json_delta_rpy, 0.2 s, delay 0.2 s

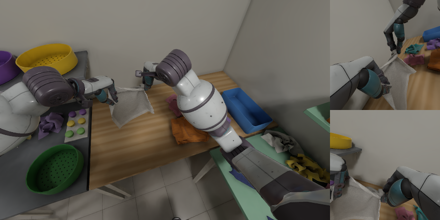R 634 21 291, 15 31 -94, 98 7 18, 0, tips 22 51 154, 30 68 156, 6 61 155. L 586 180 264, 16 -7 -98, -87 46 -18, 0, tips 21 -48 154, 31 -64 155, 6 -61 154. Base. Head -7 51. Camera 156 -9 695, 62 -8 -78, -12 -99 0

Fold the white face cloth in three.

{"right": {"position": {"x": -11.2, "y": -7.1, "z": -24.7}, "rotation": {"roll": 0.0, "pitch": 0.9, "yaw": 1.0}}, "left": {"position": {"x": -6.2, "y": -3.9, "z": -4.9}, "rotation": {"roll": 0.2, "pitch": 0.8, "yaw": 1.2}}}
